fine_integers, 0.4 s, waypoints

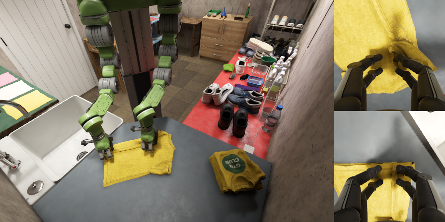R 480 -339 883, -1 0 -100, -99 12 1, 32, tips 19 -24 147, 18 23 146, -18 23 147, -18 -23 147. L 532 -117 895, 0 0 -100, -81 58 0, 31, tips 19 24 147, 18 -23 147, -18 -23 147, -18 23 147. Base. Camera 1034 -189 1621, -68 24 -69, 37 93 -5
47970,-33936,88332,20774,-23512,-63,3163,1851,-2420,14682,1842,2343,14633,-1842,2328,14668,-1842,-2348,14661,53202,-11651,89484,-14307,27946,26,3104,1876,2383,14694,1842,-2320,14671,-1842,-2341,14666,-1842,2312,14669,0,0,0

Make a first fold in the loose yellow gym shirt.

50783,-34300,88477,20778,-23515,-62,3560,1852,-2538,14681,1842,2610,14638,-1842,2657,14672,-1842,-2611,14666,56010,-11762,89382,-14622,27781,-8,3593,1877,2520,14691,1842,-2657,14671,-1842,-2550,14663,-1842,2512,14663,-6,4,-1
